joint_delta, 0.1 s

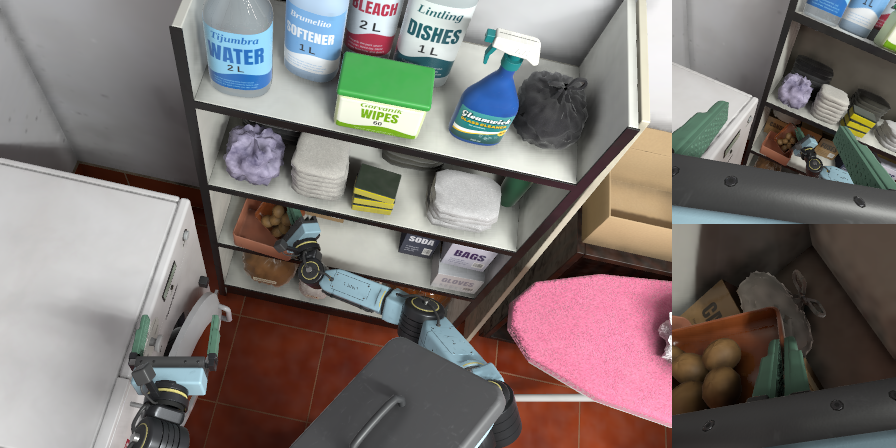R joints 46 18 -61 51 -57 -47 -134, 713 -252 198, 96 -27 0, -11 -38 92, 4. L joints 67 56 -29 135 64 -65 -136, 440 160 605, 80 -57 -22, -56 -82 10, 110. Torso joints 67. Camera 81 207 1694, 31 -32 -90, -56 -83 10

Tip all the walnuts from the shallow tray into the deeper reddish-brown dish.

R523493458439442561535496
